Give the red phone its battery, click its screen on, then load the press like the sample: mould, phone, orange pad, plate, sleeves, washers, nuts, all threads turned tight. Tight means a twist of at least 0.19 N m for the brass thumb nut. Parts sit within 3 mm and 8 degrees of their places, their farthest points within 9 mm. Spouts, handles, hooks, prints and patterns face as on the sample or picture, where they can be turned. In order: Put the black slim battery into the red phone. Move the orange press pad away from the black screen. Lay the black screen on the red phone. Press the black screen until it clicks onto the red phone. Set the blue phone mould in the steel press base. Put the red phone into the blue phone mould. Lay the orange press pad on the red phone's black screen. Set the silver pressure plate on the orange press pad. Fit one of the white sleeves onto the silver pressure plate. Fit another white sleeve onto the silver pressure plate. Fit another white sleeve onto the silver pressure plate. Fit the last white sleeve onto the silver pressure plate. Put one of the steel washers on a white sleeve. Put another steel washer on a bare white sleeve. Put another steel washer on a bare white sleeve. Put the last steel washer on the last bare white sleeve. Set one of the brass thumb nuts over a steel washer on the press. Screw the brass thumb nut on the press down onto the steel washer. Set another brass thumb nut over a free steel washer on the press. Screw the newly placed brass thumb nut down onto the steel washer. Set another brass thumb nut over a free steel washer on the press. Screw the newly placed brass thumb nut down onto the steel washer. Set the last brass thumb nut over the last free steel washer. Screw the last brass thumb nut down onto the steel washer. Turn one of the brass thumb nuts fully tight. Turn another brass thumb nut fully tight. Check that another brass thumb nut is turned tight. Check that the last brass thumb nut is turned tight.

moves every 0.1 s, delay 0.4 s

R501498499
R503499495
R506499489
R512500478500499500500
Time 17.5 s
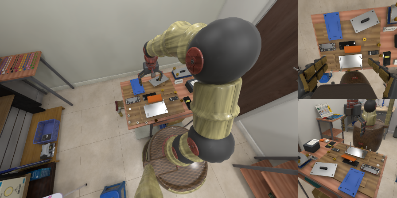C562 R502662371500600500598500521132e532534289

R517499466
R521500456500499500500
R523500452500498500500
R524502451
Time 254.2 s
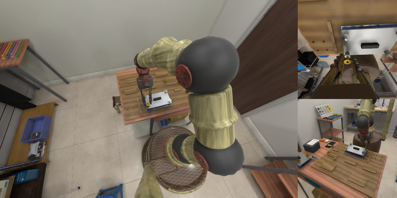C562 R497664330511588453597501525025e528541288

hold
hold
R501499500
hold
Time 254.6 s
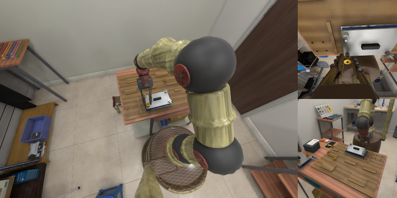C562 R497665330511588453597501525025e528541289

hold
R501499500500500500510
hold
hold
hold
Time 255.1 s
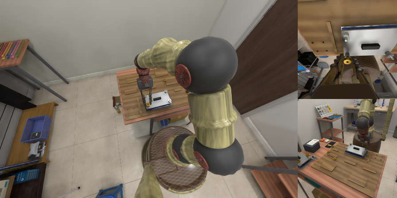C562 R497665330511588454597502525025e528541288

R501499499
hold
hold
hold
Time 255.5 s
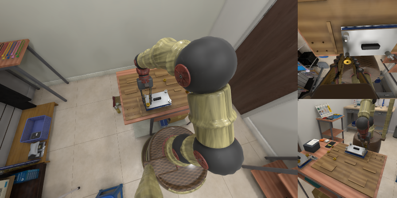C562 R497665331511588454597501525028e528541288

hold
R502498498507500502500
R502497496514500504500
R503494492524500506500
R503493492530499507500
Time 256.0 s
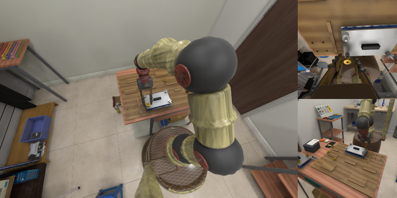C562 R497666330511588454597501525035e528541288

R502493493527498506500
R502495495519494505500
R501498499509482503500
R501499501503469501500
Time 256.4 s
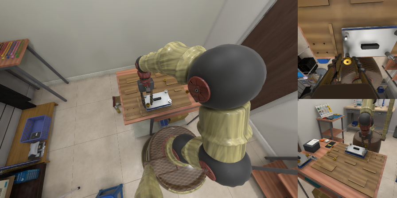C562 R498665329507595471597501526035e534537274

R500499500500457500500
R501499499500449500500
R502498498500445500500
R502498499500444500500
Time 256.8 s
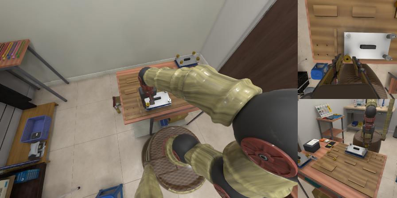C562 R497664328500600500593500537035e544536256

R501499499500444500500
R501499499500444500500
R501499499500444500500
R501498499500444500500
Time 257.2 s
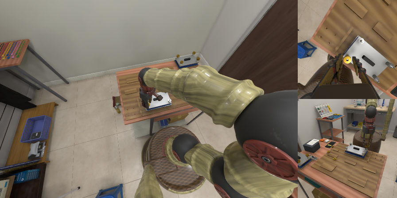C562 R498664328500600500548500588035e545536255

R501499499500444500500
R501499500500444500500
R501499500500444500500
R501498500500445500500
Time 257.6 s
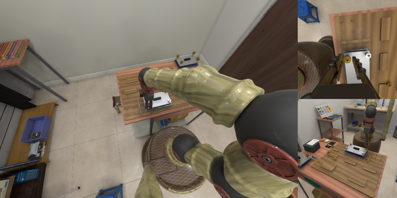C562 R498664328500600500470500595035e545535255

R501498499500447500500
R501498499501451500500
R501498499500462501500
R501498499500475501483
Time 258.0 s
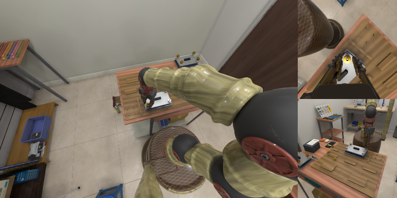C562 R498664328500600500410500544035e544535256

R501499500500488500500
Re496489507
hold
hold
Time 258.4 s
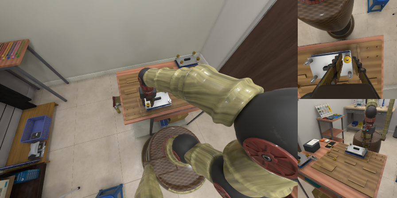C562 R498664328500600500402500478035e545535256

hold
hold
hold
hold
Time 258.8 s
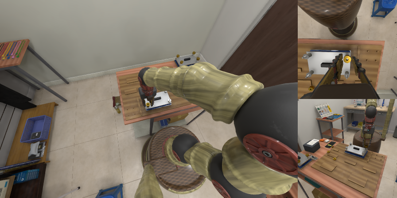C562 R498664328500600500405500467029e544534256

R501498499500500500490
hold
hold
hold
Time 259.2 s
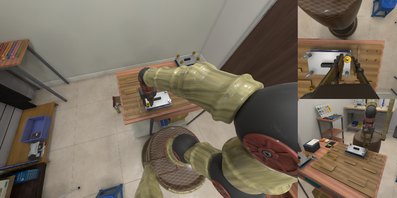C562 R498664328500600500405500468025e544534256

hold
hold
hold
R501498499500523500500
R501498499500547500500
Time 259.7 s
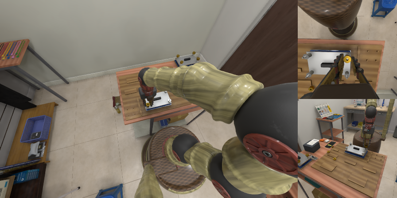C562 R498664328500600500405500468025e544534256

R501498498500558500500
R501498498500558500500
R501498498500558500500
R501498498500558500500
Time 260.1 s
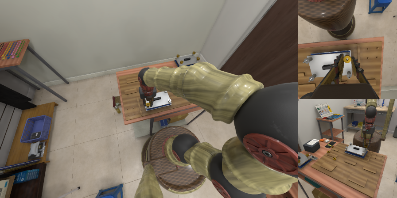C562 R498664328500600500401500488025e544534256

R501498499500559501500
R500498499500559501500
R500498499500558500500e498496504
R500498499500558500500
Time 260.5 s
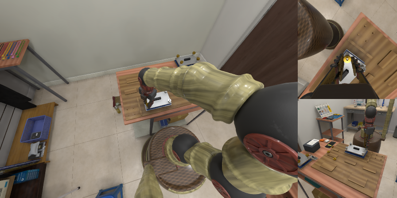C562 R498664328500600500424500565025e544534256

R500498499500558500500
R500498499501558501500
R500498499501558501500
R500498500500559500500
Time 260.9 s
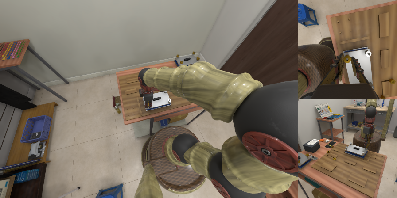C562 R498665328500600500498500600025e543534257

R500498500500559500500
R500498500501558500500
R500498500501558500500
R500498500501558500500
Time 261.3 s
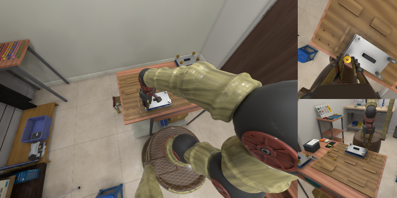C562 R498665328500600500573500569025e543534257

R501498500501558500500
R501498500501558500500
R501497500501558500500
R501497500501558500500
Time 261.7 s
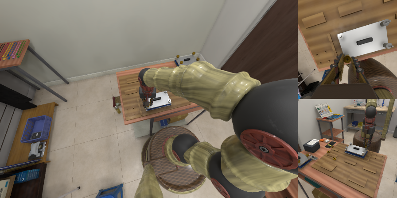C562 R498665328500600499600500492025e543533258

R501497500500558500500
R501497500500559500500
R502497500501559500500
R502497500500558500500
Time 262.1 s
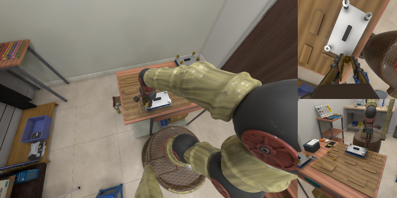C562 R498665328500600500561500421025e543533257

R502497499500558500500
R502497499500554500510
R502497499500535500509
hold
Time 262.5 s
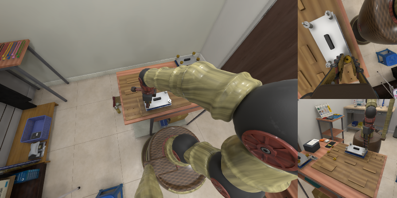C562 R498665328500600500482500402025e544533257

hold
R501499499500500500500
hold
hold
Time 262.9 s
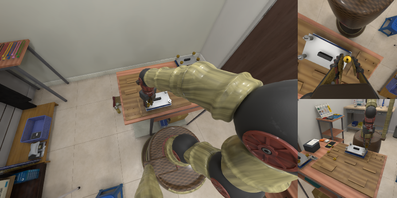C562 R498665328500600500428500431028e544533257

hold
R501499499500477500500
R501499499500454500500
R501499500500443500500
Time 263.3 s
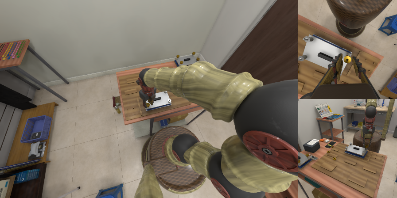C562 R498665328500600500428500431034e544533257

R501498500500442500500
R501498499500441500500
R501498499500441500500
R501499499500442500500
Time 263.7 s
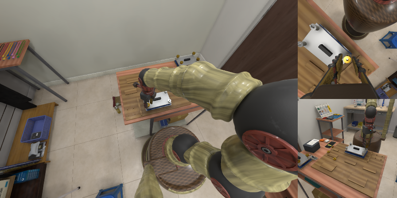C562 R498665328500600500462500408034e543533257

R501499500500442500500
R501499499500442500500
R501498499500442500500
R502498499500442500500
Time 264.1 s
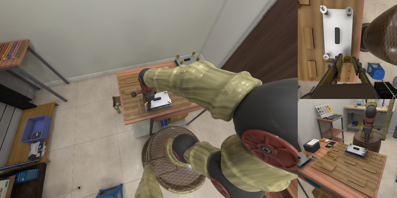C562 R498665328500600500544500410034e543533257

R502498500500442500500
R501499500500442500500
R501499499500442500500
R501499499500442500500
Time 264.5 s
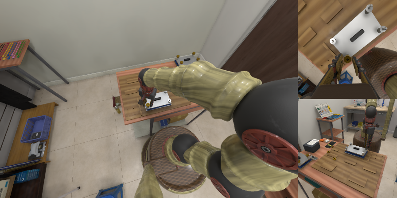C562 R498665328500600500596500472034e543533257

R501498499500442500500
R501499499500442500500
R501499499500442500500
R501499499500442500500e500503499
